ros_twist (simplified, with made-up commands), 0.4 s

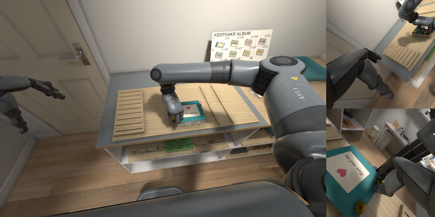R 453 -115 74, 0 1 -100, -97 -25 0, 28, tips 17 24 123, 26 69 124, 6 69 125, -13 40 67. L 372 294 307, 0 1 -100, -94 34 0, 96, tips 17 13 122, 29 -106 123, 6 -107 125, -18 -107 121. Base. Head -8 52. Camera 125 -10 574, 61 -9 -79, -14 -99 0

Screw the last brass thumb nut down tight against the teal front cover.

right_twist: {linear: {x: 0.000, y: 0.000, z: 0.000}, angular: {x: 0.00, y: 0.00, z: 0.00}}
right_gripper: {position: 0.020}
right_thumb: {thumb_x: 0.000, thumb_y: 0.010, thumb_z: 0.000}
right_index: {index_x: 0.001, index_y: -0.009, index_z: 0.000}
right_middle: {middle_x: 0.000, middle_y: -0.014, middle_z: 0.000}
right_ring: {ring_x: 0.000, ring_y: 0.000, ring_z: 0.000}
left_twist: {linear: {x: 0.000, y: 0.000, z: 0.000}, angular: {x: 0.00, y: 0.00, z: 0.00}}
left_gripper: {position: 0.096}
left_thumb: {thumb_x: 0.000, thumb_y: 0.000, thumb_z: 0.000}
left_index: {index_x: 0.000, index_y: 0.000, index_z: 0.000}
left_middle: {middle_x: 0.000, middle_y: 0.000, middle_z: 0.000}
left_ring: {ring_x: 0.000, ring_y: 0.000, ring_z: 0.000}
cmd_vel: {linear: {x: 0.000, y: 0.000}, angular: {z: 0.000}}
head: {pan: 0.00, tilt: 0.00}
